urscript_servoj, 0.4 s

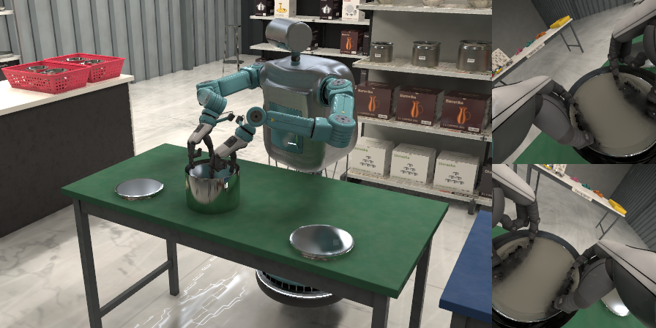R joints 94 -1 -81 67 50 -71 74, 630 92 138, 0 22 -98, 100 1 0, 44, tips 15 6 125, 15 87 126, 6 44 74. L joints 85 46 -68 94 61 -67 51, 629 211 138, 0 -22 -98, -100 0 0, 44, tips 15 -7 125, 15 -87 126, 6 -43 74. Torso joints 233. Base. Camera 1583 1556 803, -58 -73 -36, -78 62 -1
servoj([1.6486, -0.0103, -1.4059, 1.1655, 0.8692, -1.2416, 1.2842]) # right
rq_move(137) # right
set_thumb([0.015, 0.006, 0.125]) # right
set_index([0.015, 0.087, 0.126]) # right
set_middle([0.006, 0.044, 0.074]) # right
servoj([1.4830, 0.8108, -1.1832, 1.6454, 1.0593, -1.1699, 0.8950]) # left
rq_move(139) # left
set_thumb([0.015, -0.007, 0.125]) # left
set_index([0.015, -0.087, 0.126]) # left
set_middle([0.006, -0.043, 0.074]) # left
set_torso([0.233])
set_base([0.000, 0.000, 0.0000])

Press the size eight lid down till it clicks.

servoj([1.6203, -0.0222, -1.4164, 1.1391, 0.8483, -1.2143, 1.2868]) # right
rq_move(123) # right
set_thumb([0.015, 0.003, 0.124]) # right
set_index([0.015, 0.090, 0.125]) # right
set_middle([0.006, 0.044, 0.075]) # right
servoj([1.4513, 0.8040, -1.1909, 1.6321, 1.0356, -1.1378, 0.8967]) # left
rq_move(124) # left
set_thumb([0.015, -0.003, 0.124]) # left
set_index([0.015, -0.091, 0.126]) # left
set_middle([0.006, -0.044, 0.075]) # left
